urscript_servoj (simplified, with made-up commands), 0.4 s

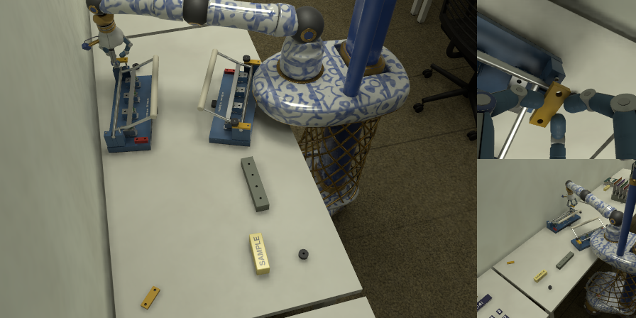R joints 10 76 -45 31 37 80 68, 658 -262 114, -5 -11 -99, -15 -98 12, 22, tips 0 -24 133, 14 10 132, -13 10 132. Torso joints 573. Base. Camera 549 1096 1158, -15 -60 -78, -97 24 0
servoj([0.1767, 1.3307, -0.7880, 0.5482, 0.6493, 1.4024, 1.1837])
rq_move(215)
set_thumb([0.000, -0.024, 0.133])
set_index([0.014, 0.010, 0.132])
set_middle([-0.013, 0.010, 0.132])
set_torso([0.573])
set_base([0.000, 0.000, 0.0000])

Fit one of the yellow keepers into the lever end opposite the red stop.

servoj([0.1160, 1.2877, -0.7974, 0.6958, 0.6448, 1.2887, 1.1475])
rq_move(243)
set_thumb([0.000, -0.018, 0.129])
set_index([0.015, 0.005, 0.131])
set_middle([-0.013, 0.004, 0.130])
